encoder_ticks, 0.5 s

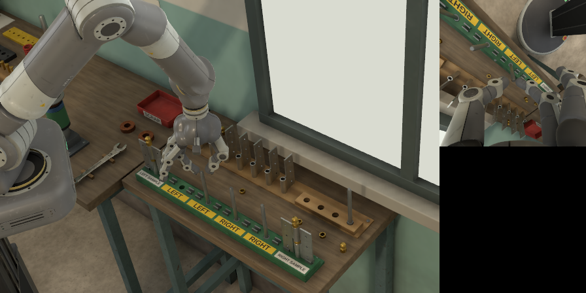R joints 25 41 40 125 -54 39 -123, 462 87 157, -7 3 -100, -94 32 8, 13, tips 0 -20 176, 30 95 176, 0 16 178, -30 98 175. Torso joints 945. Camera 301 -1243 1365, 12 75 -65, 95 -28 -14
2329,2517,2503,3467,1434,2492,645,13,0,-20,176,30,95,176,0,16,178,-30,98,175,945

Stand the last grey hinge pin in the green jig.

2422,2491,2562,3352,1492,2656,453,22,0,-23,176,30,124,158,0,22,178,-30,124,158,945
